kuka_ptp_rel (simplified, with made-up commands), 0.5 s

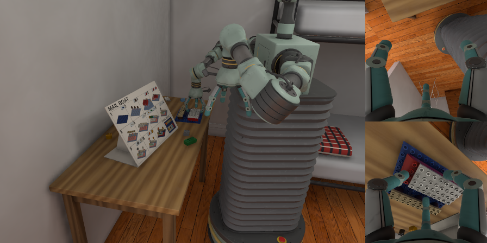R joints 63 71 -94 117 91 -83 -4, 354 -382 46, -1 -3 -100, 19 98 -3, 80, tips 0 -48 147, 42 24 147, -42 24 147. L joints 86 63 -55 140 -124 145 -67, 300 286 343, 0 0 -100, 0 -100 0, 142, tips 0 82 147, 71 -41 147, -71 -41 147. Torso joints 339. Base. Camera 483 1143 714, -3 -90 -44, -100 2 2

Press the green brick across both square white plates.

R: PTP_REL {A1 0.76, A2 0.56, A3 0.23, A4 0.88, A5 0.99, A6 -1.01, A7 0.37}
R: GRIP(78.5)
